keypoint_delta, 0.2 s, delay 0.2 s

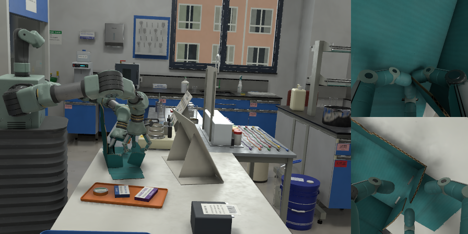R -166 451 1615, -4 99 17, 28 17 -94, 51, tips 0 -34 135, 29 17 134, -29 17 134. L -292 536 1771, -17 91 -37, -39 -40 -83, 0, tips 0 12 134, 6 -2 130, -6 -2 130. Base. Camera 1389, 1 17 98, 100 -5 0

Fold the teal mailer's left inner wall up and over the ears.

R499541386499504495502499486t500500500i500500500m500500500 L498516499494496493498501501t500483487i482508484m517508484 B500500500
